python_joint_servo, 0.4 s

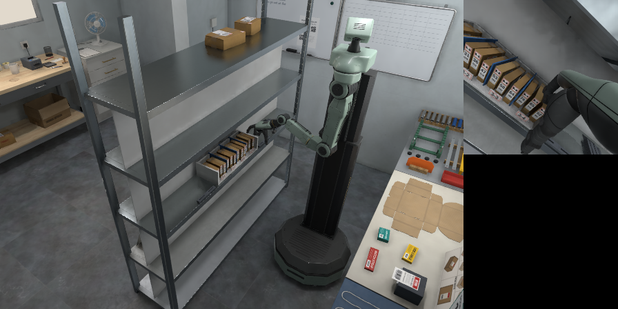R joints 101 -2 110 13 -59 -18, 43 -521 149, 0 -23 -97, 8 -97 23, 95, tips 20 -17 146, 27 50 77, 5 145 147, -13 45 71. Torso joints 827. Base. Camera 1804 431 1440, -68 -45 -58, -56 83 1
arm.servo_j([1.756, -0.043, 1.915, 0.223, -1.024, -0.307])
arm.gripper.move(0.095)
arm.move_thumb(0.020, -0.017, 0.146)
arm.move_index(0.027, 0.050, 0.077)
arm.move_middle(0.005, 0.145, 0.147)
arm.move_ring(-0.013, 0.045, 0.071)
torso.move(0.827)
base.move(0.000, 0.000, 0.000)

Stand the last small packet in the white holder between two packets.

arm.servo_j([1.808, -0.246, 2.178, 0.257, -1.104, -0.344])
arm.move_thumb(0.020, -0.016, 0.146)
arm.move_index(0.027, 0.050, 0.078)
